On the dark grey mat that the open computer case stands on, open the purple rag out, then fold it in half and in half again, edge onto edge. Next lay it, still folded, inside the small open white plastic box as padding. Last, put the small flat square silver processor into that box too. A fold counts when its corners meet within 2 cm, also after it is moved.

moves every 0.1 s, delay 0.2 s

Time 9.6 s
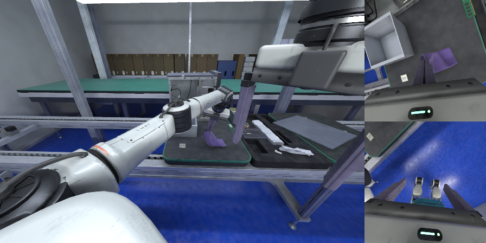C529 R543543290500600500569500427128e571488222 L542603410487593534595521478002e499543332

L505485499506510513500
L504486499506510513500
L504486500506510514500
L505486501506510514500
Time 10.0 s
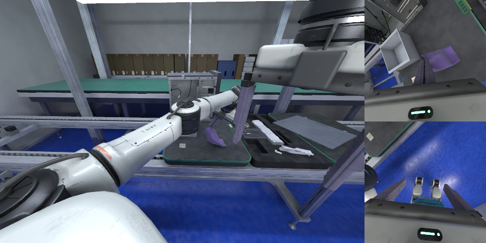C529 R543543290500600500569500427128e571488222 L544595410474584549583545466002e505541328

L505486501506510513500
L504488503506510513500
L503490504506509514500
L505491504506509514500
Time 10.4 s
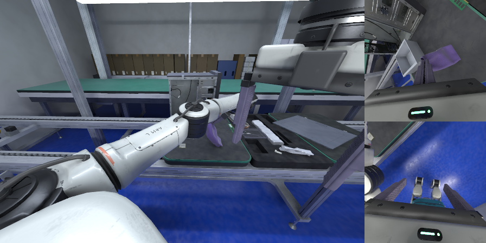C529 R543543290500600500569500427128e571488222 L546590410467574559568562460002e508541325

L505491506506510512500
L503492509502513507500
L503493510496515502500
L503493511494516499500
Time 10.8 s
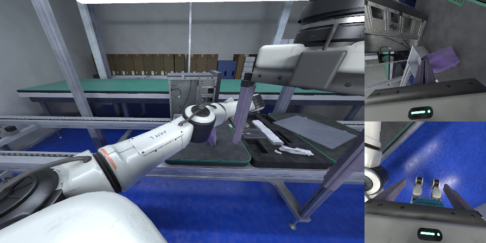C529 R543543290500600500569500427128e571488222 L548585412463561570547577458002e511542323

L504495512494517499500
L503497514494517499500
L503498515494517499500
L503498516494517499500
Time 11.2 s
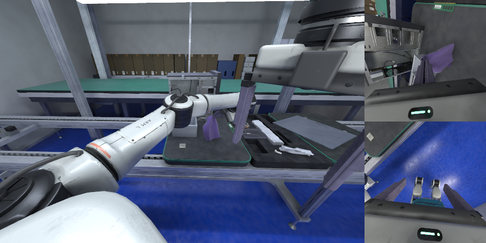C529 R543543290500600500569500427128e571488222 L550583418482566573532574441002e494536335

L503499517494517498500
L503499517495517498500
L503499517495516499500
L502500515496514500500
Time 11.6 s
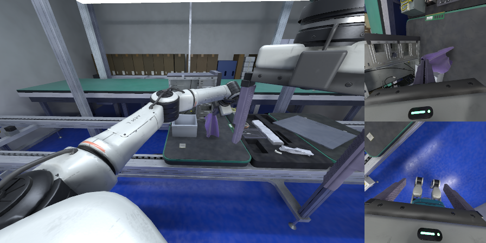C529 R543543290500600500569500427128e571488222 L551582424499572569518568429002e487536338

L502500511497512499500
L501499509498509499500
L501499506498506500500
hold
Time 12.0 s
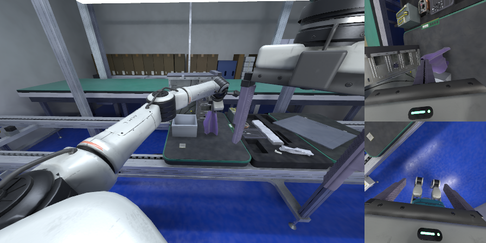C529 R543543290500600500569500427128e571488222 L552582431516577562502563422002e485536339

hold
hold
hold
hold
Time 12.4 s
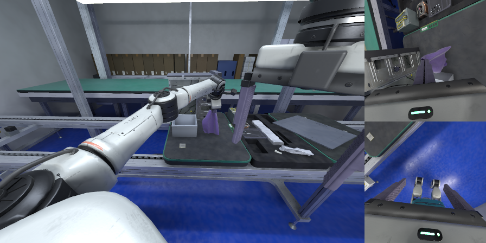C529 R543543290500600500569500427128e571488222 L552582432518578560499562421002e487536338

hold
L500500501
hold
hold
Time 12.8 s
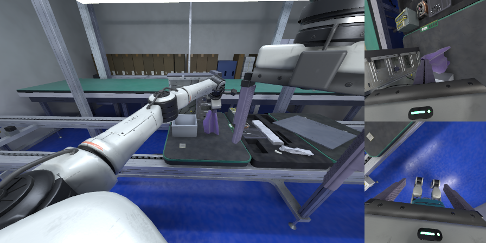C529 R543543290500600500569500427128e571488222 L552582432518578560499562421002e487536338

hold
hold
hold
hold
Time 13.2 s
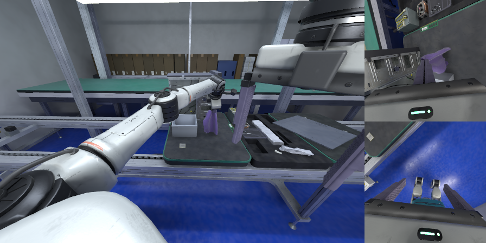C529 R543543290500600500569500427128e571488222 L552582432518578560499562421002e487536338

hold
hold
hold
hold
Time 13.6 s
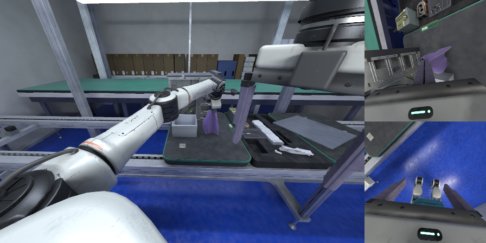C529 R543543290500600500569500427128e571488222 L552582432518578560499562421002e487536338

hold
hold
hold
hold
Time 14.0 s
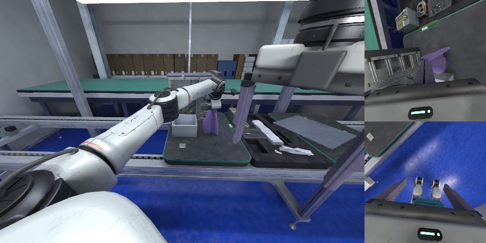C529 R543543290500600500569500427128e571488222 L552582432518578560499562421002e487536338

hold
L499501499
L495504496499501500500
L490507492498501500500
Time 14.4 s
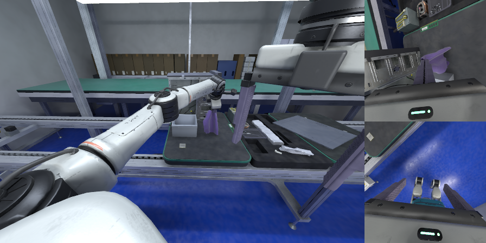C529 R543543290500600500569500427128e571488222 L552582432518578560499562421002e487536338

L483510487496500500500
L480513482495500501500
L482514478495501501500
L486513475494501500500
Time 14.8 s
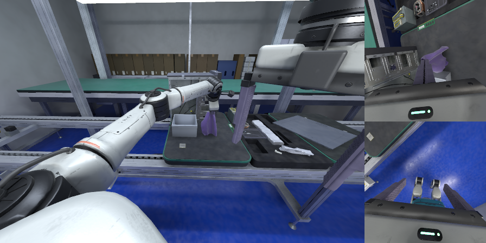C529 R543543290500600500569500427128e571488222 L547585428518580558499559419002e474538342

L492512471493500500500
L497512469494500501500
L500516468496500501500
L501520468
